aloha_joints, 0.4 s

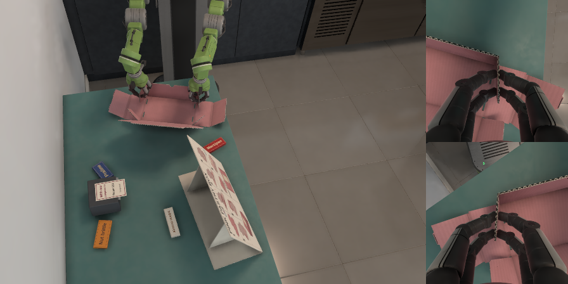R joints -7 7 63 34 66 -149 -8, 530 -121 61, -18 7 -98, 23 97 3, 0, tips 19 -4 145, 18 7 145, -18 4 144, -18 -8 146. L joints -5 6 64 33 66 -149 -9, 527 140 59, -19 -7 -98, -23 97 -2, 0, tips 18 7 146, 18 -6 146, -18 -5 144, -18 7 146. Torso joints 659. Base. Camera 1804 252 1428, -60 -1 -80, -8 100 4
[-0.085, 0.102, 1.114, 0.580, 1.156, -2.604, -0.162, 0.00, 0.018, 0.007, 0.146, 0.018, -0.006, 0.146, -0.018, -0.005, 0.144, -0.018, 0.007, 0.146, -0.119, 0.123, 1.094, 0.586, 1.160, -2.595, -0.133, 0.00, 0.019, -0.004, 0.145, 0.018, 0.007, 0.145, -0.018, 0.004, 0.144, -0.018, -0.008, 0.146, 0.659, 0.000, 0.000, 0.000]

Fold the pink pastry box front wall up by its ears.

[-0.161, 0.085, 1.130, 0.584, 1.053, -2.565, -0.454, 0.00, 0.018, -0.013, 0.134, 0.018, 0.017, 0.133, -0.018, 0.024, 0.125, -0.018, -0.023, 0.128, -0.199, 0.111, 1.096, 0.594, 1.045, -2.558, -0.425, 0.00, 0.018, 0.015, 0.135, 0.018, -0.019, 0.130, -0.018, -0.024, 0.126, -0.018, 0.022, 0.127, 0.660, 0.000, 0.000, 0.000]
